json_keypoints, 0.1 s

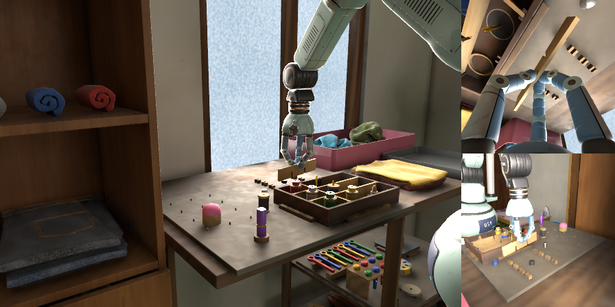R 464 -232 89, 1 0 -100, 98 -22 1, 0, tips 0 -11 146, 6 4 145, -4 4 145. Base. Camera 1 731 366, 57 -79 -23, -81 -59 -2
{"arm": {"points": [461.9, -231.4, 209.3, 453.8, -229.6, 89.2, 473.3, -234.0, 89.4], "thumb": [0.0, -10.7, 145.8], "index": [5.8, 4.2, 145.0], "middle": [-4.2, 4.2, 145.3]}, "base": [0.0, 0.0, 0.000]}

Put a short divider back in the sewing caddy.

{"arm": {"points": [435.2, -225.0, 238.3, 411.8, -228.0, 118.2, 459.5, -223.3, 118.4], "thumb": [0.0, 13.8, 129.7], "index": [-22.0, -12.4, 120.0], "middle": [23.0, -13.6, 119.2]}}
